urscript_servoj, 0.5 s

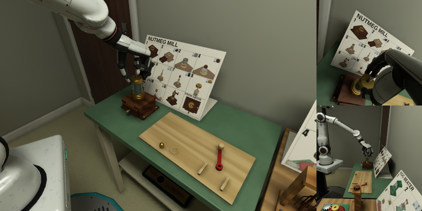R joints -32 -5 124 -34 32 32, 515 256 171, 0 1 -100, 98 20 0, 42, tips 22 36 176, 34 100 178, 8 100 177, -14 61 79, -31 60 72. Torso joints 453. Base. Camera 330 -362 513, 33 72 -61, 90 -43 -2
servoj([-0.5598, -0.0844, 2.1653, -0.5999, 0.5613, 0.5654])
rq_move(176)
set_thumb([0.022, 0.036, 0.176])
set_index([0.034, 0.100, 0.178])
set_middle([0.008, 0.100, 0.177])
set_ring([-0.014, 0.061, 0.079])
set_little([-0.031, 0.060, 0.072])
set_torso([0.453])
set_base([0.000, 0.000, 0.0000])

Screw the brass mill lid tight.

servoj([-0.7305, 0.0428, 2.0299, -1.0524, 1.0736, 1.2802])
rq_move(203)
set_thumb([0.024, 0.064, 0.168])
set_index([0.032, 0.083, 0.174])
set_middle([0.008, 0.086, 0.173])
set_ring([-0.015, 0.060, 0.079])
set_little([-0.031, 0.059, 0.073])
